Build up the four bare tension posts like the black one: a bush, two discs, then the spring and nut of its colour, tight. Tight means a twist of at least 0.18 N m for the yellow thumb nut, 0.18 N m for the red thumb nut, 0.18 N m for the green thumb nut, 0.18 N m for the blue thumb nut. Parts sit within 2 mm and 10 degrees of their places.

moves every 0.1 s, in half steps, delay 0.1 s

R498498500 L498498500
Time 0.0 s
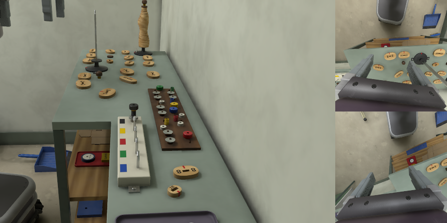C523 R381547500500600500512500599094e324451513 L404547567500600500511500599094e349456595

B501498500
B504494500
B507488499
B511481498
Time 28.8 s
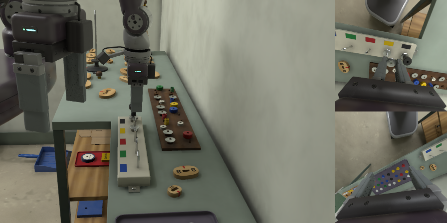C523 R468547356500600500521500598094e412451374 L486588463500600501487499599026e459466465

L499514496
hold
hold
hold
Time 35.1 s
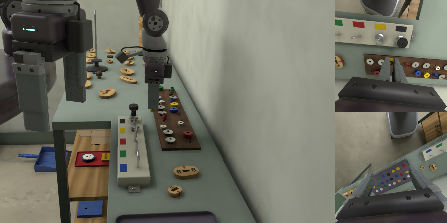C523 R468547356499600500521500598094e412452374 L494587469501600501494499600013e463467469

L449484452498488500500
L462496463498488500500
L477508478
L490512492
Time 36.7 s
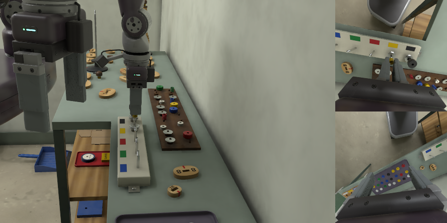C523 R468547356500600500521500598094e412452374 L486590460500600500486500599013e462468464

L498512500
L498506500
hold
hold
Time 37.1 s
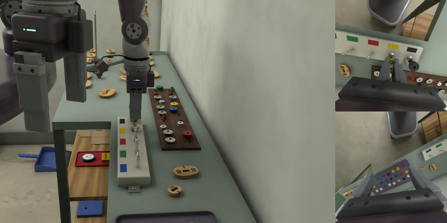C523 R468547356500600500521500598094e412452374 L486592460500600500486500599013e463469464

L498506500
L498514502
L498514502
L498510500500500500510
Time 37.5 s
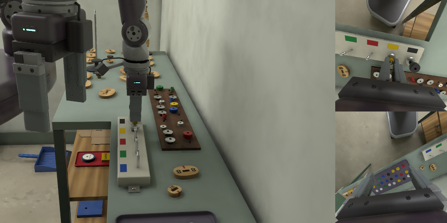C523 R468547356500600500521500598094e412452374 L486594461500600500486500599013e465471464

hold
hold
hold
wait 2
L498476500
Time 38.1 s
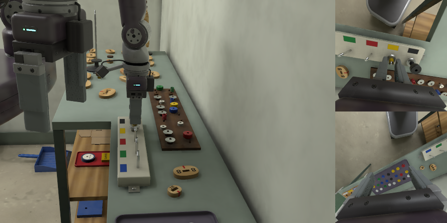C523 R468547356500600500521500598094e412452374 L486595460500600500486500599023e465471463

L501454506500504500500
L515448534500520500500
L530460565500536500515
L543482587500544500500
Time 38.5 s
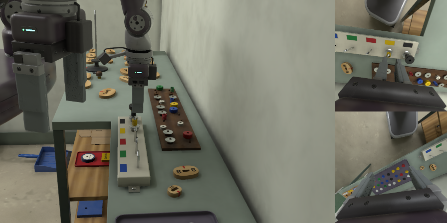C523 R468547356500600500521500598094e412452374 L489586467501600499500501600038e460465469

L549502598500548502500
L550516602502548500500
L550520602502548500500
L548524602502548500500
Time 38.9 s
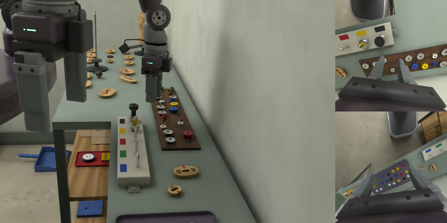C523 R468547356500600500521500598094e412452374 L500588488500600499534501594038e466470481

L548528600502548500500
L547530596502550498500
L543530589502548498500
L537530576502548498500
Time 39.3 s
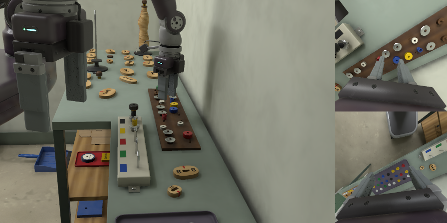C523 R468547357500600500521500598094e412452374 L508593505499600499561501579038e471477490

L527528560502544498500
L516526536502530498500
L507520515
L501512504
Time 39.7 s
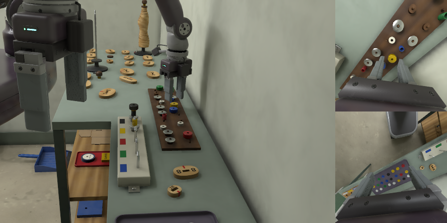C523 R468547357500600500521500598094e412452374 L514600516500600499579501561038e476486499

L498504500502500500500
hold
hold
hold
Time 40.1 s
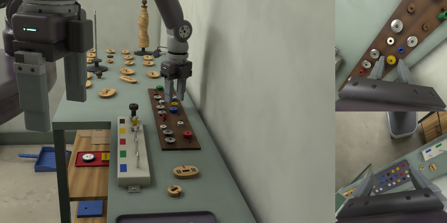C523 R468547357500600500521500598094e412452374 L514600516500600500579500561038e476487499

L500512500
L500524500
L498524500
L498516500
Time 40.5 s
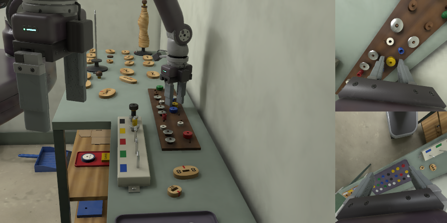C523 R468547357500600500521500598094e412452374 L514604517500600500579500561038e478490499

hold
hold
L498498498500500500483
hold
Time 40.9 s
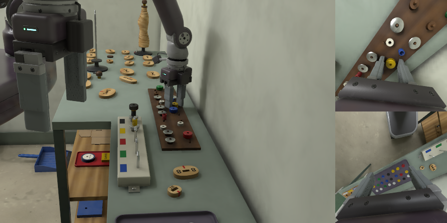C523 R468547357500600500521500598094e412452374 L514605517500600500579500561025e478491500

hold
hold
L498498498500500500495
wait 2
L498476498
L494452493500496500500
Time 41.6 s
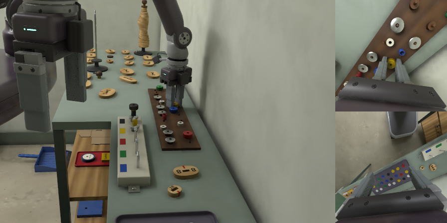C523 R468547357500600500521500598094e412452374 L514605517500600500579500561024e478491500

L480438465500480500500
L465440434500464500500
L453452412500454500500
L449462403500452500500
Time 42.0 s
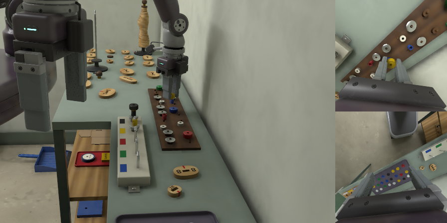C523 R468547357499600500521500598094e412452374 L508593505501600500564499577024e471477491

L446472399498452502500
L446476401498452502500
L446480401498452500500
L446482399498452500500
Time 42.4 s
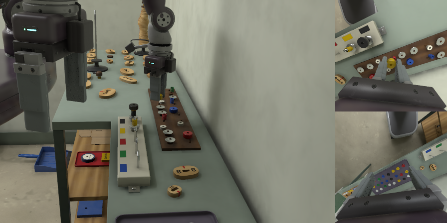C523 R468547357499600500521500598094e412452374 L497588484501600501533499594024e464469478

L446486401498452500500
L449490406498452500500
L457496421498452500500
L465504440498456502500
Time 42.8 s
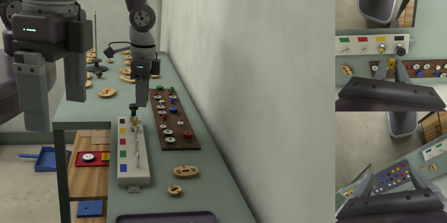C523 R468547356499600500521500598094e412452374 L488586465501600501499499600024e458465467

Re500502500 L480512463498470500500e510502478
L491518486498488500500
L497512497
hold
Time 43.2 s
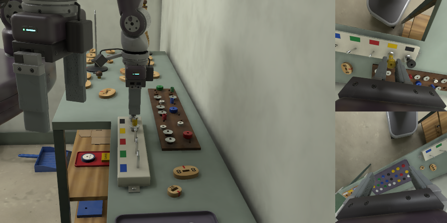C523 R468547356500600500521500598094e412452374 L485589460500600500486500599024e460466464

hold
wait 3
L498500500
hold
hold
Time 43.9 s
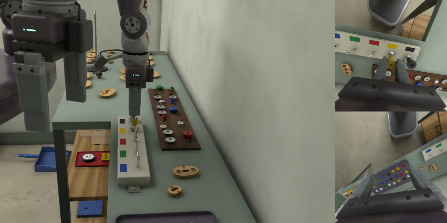C523 R468547356500600500521500598094e412452374 L485589460500600500486500599024e461466464

hold
L500504500500484500500
L500510500500468500500
L500510500500460500500
L498508500500460498500
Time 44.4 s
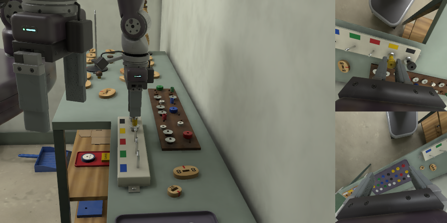C523 R468547356500600500521500598094e412452374 L485590460500600500475500597024e462467464

L498504500500460498500
L498502500500456500500
L498500500500434500500
L498500500500422500500
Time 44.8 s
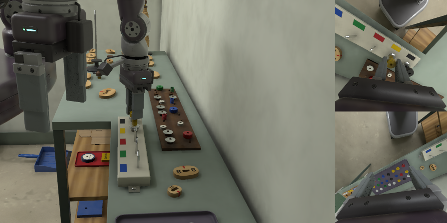C523 R468547356500600500521500598094e412452374 L485591460500600500448500585025e462468464

L498500500500482500500
L498498500500560500500
L498498500500602500500
L498498500500612500500
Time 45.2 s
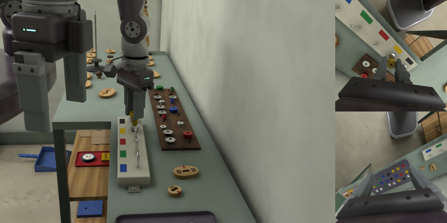C523 R468547356500600500521500598094e412452374 L485591460500600500447500585025e462468464

L498500500500612500500
L500500500500612500500
L500500500500610500500
L500500498498612500500
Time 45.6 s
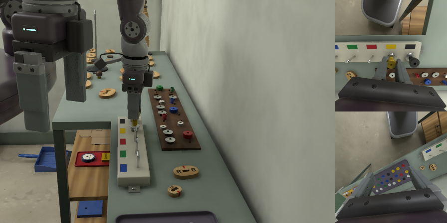C523 R468547357500600500521500598094e412452374 L485591460500600500516500599025e462468464

L500500498498612500500
L500500498500610500500
L498500498500610500500
L498500498500612500500
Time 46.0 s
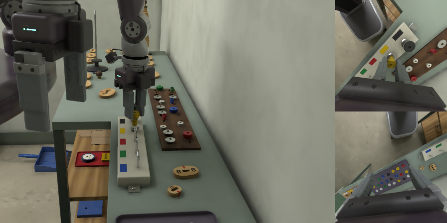C523 R468547357500600500521500598094e412452374 L485591461500600500587500548025e462468464

L498500498500612500500
L498500498498612500500
L497500497498610500500
L497500497500612500500
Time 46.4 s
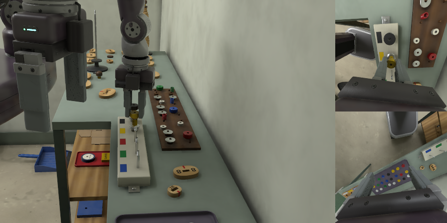C523 R468547357500600500521500598094e412452374 L486591461500600500596500470025e462468464

L497500497500612500500
L496500499500612500500
L496500499498612500500
L496500499498604502500
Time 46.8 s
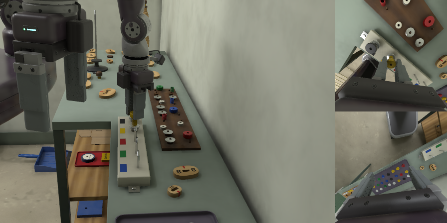C523 R468547357500600500521500598094e412452374 L486591460501600500545500410025e462468464

L496500499500568502500
L496500499500526500500
hold
hold
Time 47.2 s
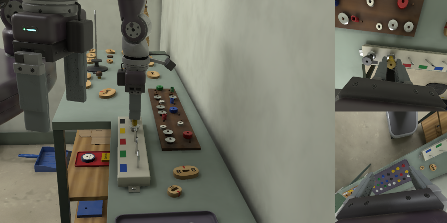C523 R468547357500600500521500598094e412452374 L486591460500600500506500400025e462468464

L496500499500454500510
L496500499500406500508
L496500499500384500500
L498498500500382500500
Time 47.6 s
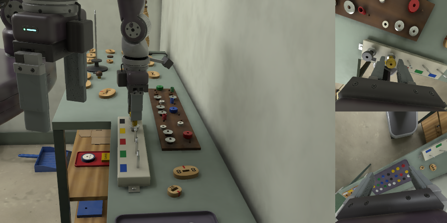C523 R468547356500600500521500598094e412452374 L485592460500600500546500411033e462469464

L498498500500382500500
L498498500500386500500
L498498500500386500500
L500498500502384500500
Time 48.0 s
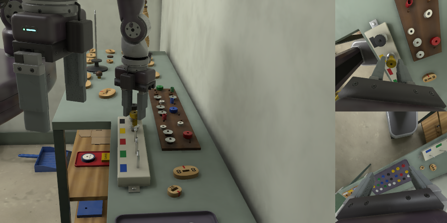C523 R468547356500600500521500598094e412452374 L485591460500600500597500474033e462468464

L500498500502384500500
L498498500500384500500
L498500500500386500500
L498500502500386500500
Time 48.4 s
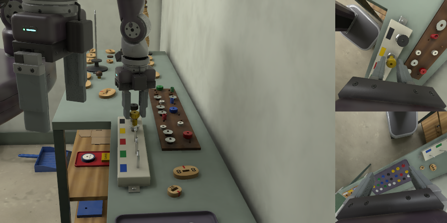C523 R468547356500600500521500598094e412452374 L485591460500600500584500555033e462469464

L498498500500386500500
L500498500500384500500
L500498500500384500500
L498498500500386500500
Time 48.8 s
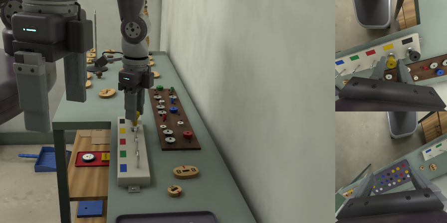C523 R468547356500600500521500598094e412452374 L486591460500600500526500597033e462469464

L498498500500384500500
L498500500500384500500
L498500500500386500500
L498498500502384500500
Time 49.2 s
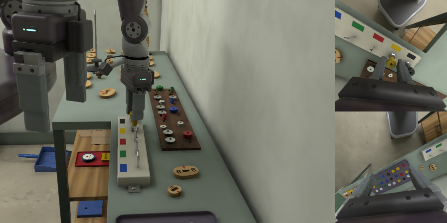C523 R468547356500600500521500598094e412452374 L486592460500600500437500578033e462469464

L498498500502384500500
L498498500500384500500
L500498500500386498500
L500498502500386498500
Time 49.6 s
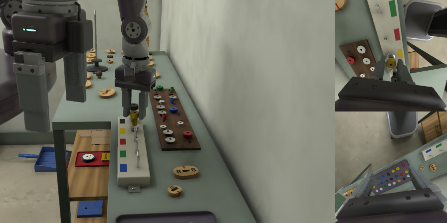C523 R468547356500600500521500598094e412452374 L486591460500600500400500506033e462469464

L498498500500386500500
L498498500500384500500
L498500500502384500500
L498500500502402500488
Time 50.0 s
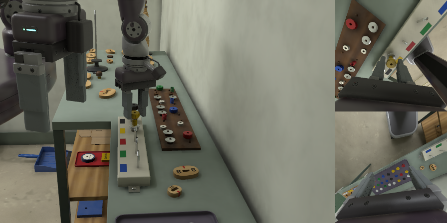C523 R468547356500600500521500598094e412452374 L486591460500600500422500438033e462469464

L498498500500478500500
L498498500500562500500
L498498500500606500500
L498498500498616500500
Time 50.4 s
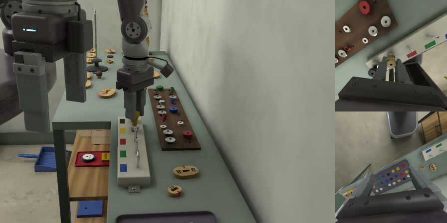C523 R468547356500600500521500598094e412452374 L486592460500600500428500430025e462469464

L498498502498616500495
Re500502500 L500498502500614500500e508498500
L500498502500616500500
L500498502500616500500
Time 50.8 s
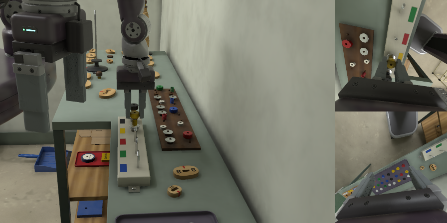C523 R468547356500600500521500598094e411452374 L486592460500600500400500507025e463468464

L500498502500614500500
L500498502500614500500
L500498502500616500500
L500498502500616500500
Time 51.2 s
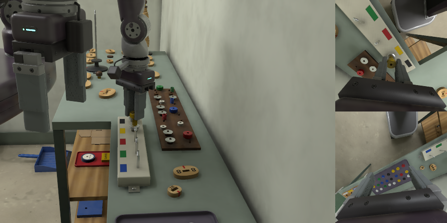C523 R468547356500600500521500598094e412452374 L485592460500600500438500578025e463468464

L500498502500616500500
L500498502500616500500
L500498500500616500500
L500498500500616500500
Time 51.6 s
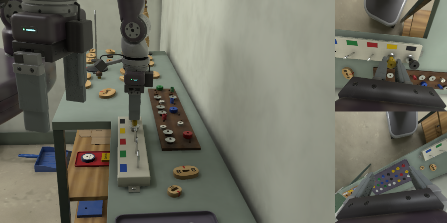C523 R468547356500600500521500598094e412452374 L485592460500600500516500599025e463468464

L500498500500614500500
L500498500500616500500
L500498500498616500500
L500498500498616500500
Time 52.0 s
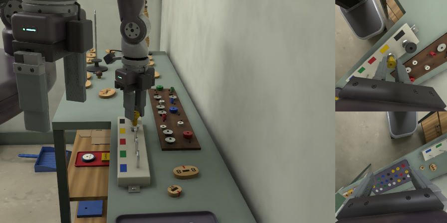C523 R468547356500600500521500598094e412452374 L485592460501600500584499554025e463468464

L500498500500614500500
L500498500500614500500
L500498500500616500500
L500498500500616500500
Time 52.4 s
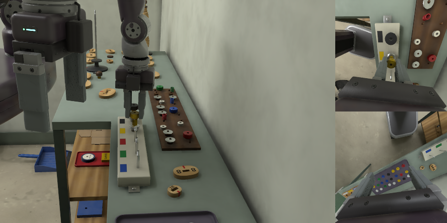C523 R468547356500600500521500598094e412452374 L486592460500600500597500474025e463469464

L500498500500614500500
L500498500500614500500
L500498500500614500500
L498500500500608500500
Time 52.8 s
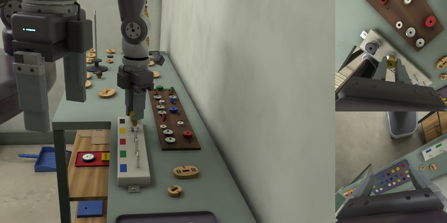C523 R468547356500600500521500598094e412452374 L486592460500600500554500416025e463469464

L498498500500568500500
L498498500500526500500
hold
hold
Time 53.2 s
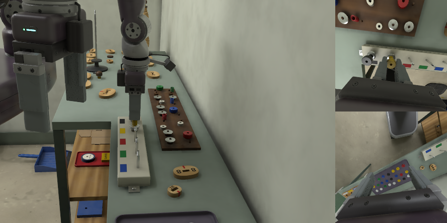C523 R468547356500600500521500598094e412452374 L486592460500600500506500400025e463469464

L498498500500454500510
L498498500500406500508
L498500500500384500500
L498500500500384500500
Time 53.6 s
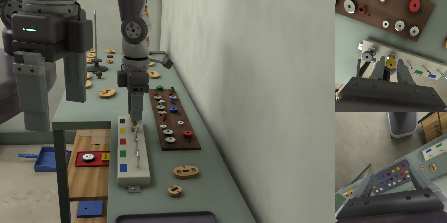C523 R468547356500600500521500598094e412452374 L486592460500600500546500411033e463469464

L498498500500384500500
L498498500500386500500
L498498500502386500500
L498500500502384500500
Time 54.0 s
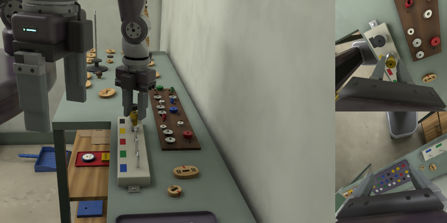C523 R468547356500600500521500598094e412452374 L486592460500600500597500475033e463469464

L498498500500386500500
L498498500500386500500
L500498500500384500500
L500500500500386500500
